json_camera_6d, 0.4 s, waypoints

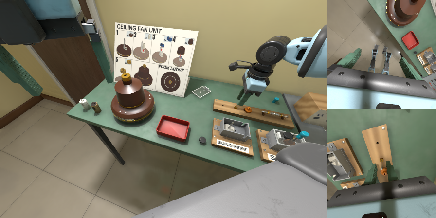R 333 -39 524, 1 66 75, 32 -71 63, 26. L -161 -50 217, 0 66 75, 95 -22 20, 110. Base. Camera 440, 0 -66 -75
{"right": {"position": [0.333, -0.039, 0.524], "rotation": [-0.947, -0.237, 0.217, 0.321, -0.709, 0.627], "gripper": 0.026}, "left": {"position": [-0.161, -0.050, 0.217], "rotation": [-0.299, -0.717, 0.630, 0.954, -0.225, 0.197], "gripper": 0.110}, "base": [0.000, 0.000, 0.000]}

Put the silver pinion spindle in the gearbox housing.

{"right": {"position": [0.333, -0.038, 0.525], "rotation": [-0.947, -0.239, 0.215, 0.321, -0.714, 0.621], "gripper": 0.000}, "left": {"position": [-0.161, -0.050, 0.217], "rotation": [-0.299, -0.717, 0.630, 0.954, -0.225, 0.197], "gripper": 0.110}, "base": [0.000, 0.000, 0.000]}
